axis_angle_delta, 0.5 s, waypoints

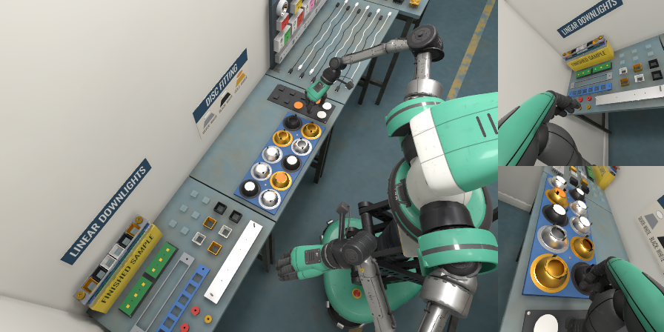R 295 -541 82, 0 -1 -100, 83 56 0, 29, tips 15 17 124, 15 78 125, 7 44 74, -10 40 66, -22 39 60. L 412 220 387, 0 0 -100, -100 0 0, 96, tips 15 12 123, 21 -106 124, 4 -106 125, -13 -107 122, -28 -104 102. Base. Camera 488 451 1318, 7 -49 -87, -100 -2 -7

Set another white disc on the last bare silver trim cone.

right position: -6.7 -6.5 -3.3; rotation: 0.02 0.11 -0.99 3.2; gripper: 2.9; thumb: 0.0 -0.1 0.1; middle: 0.0 0.0 0.0; ring: 0.0 0.0 0.0; little: 0.0 0.0 0.0
left position: 0.0 0.0 0.0
base: 0.0 0.0 0.0
